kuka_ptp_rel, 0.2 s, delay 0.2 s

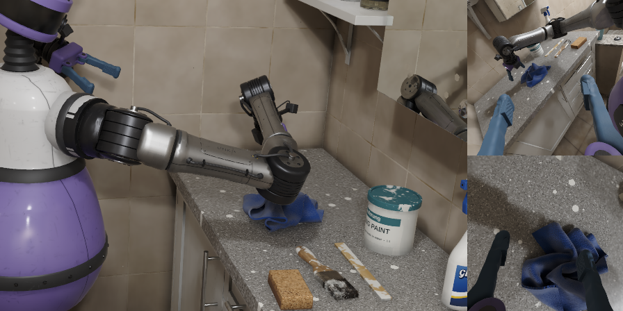R joints 65 53 -54 101 -128 100 71, 564 -380 1012, 35 -26 -90, -59 -81 0, 100. L joints 53 11 -25 141 -105 89 6, 297 -14 1212, 13 -92 -37, -98 -8 -15, 100. Torso joints 250. Camera -1140 -1096 1674, 84 42 -33, 47 -88 7

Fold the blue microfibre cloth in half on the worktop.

R: PTP_REL {A1 -1.23, A2 -0.21, A3 -0.54, A4 -1.19, A5 -0.96, A6 -2.14, A7 -0.69}
R: GRIP(71.0)
L: PTP_REL {A1 0.01, A2 -0.03, A3 -0.05, A4 -0.10, A5 -0.04, A6 -0.02, A7 -0.05}
